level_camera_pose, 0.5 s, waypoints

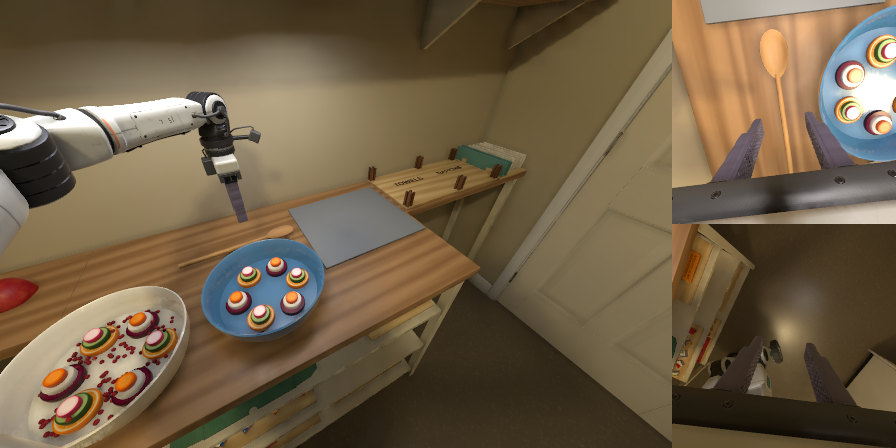R 448 247 91, 0 100 0, 75 0 -66, 60. L -270 356 517, 0 100 -1, 51 -1 -86, 60. Base. Head 15 38. Camera 1338, 0 61 79, 100 0 0
R612562273500600500575500434060 L432589379500600499551499414060 B500500500 E500500

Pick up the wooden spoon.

L433591381500600500548500412060 E499500
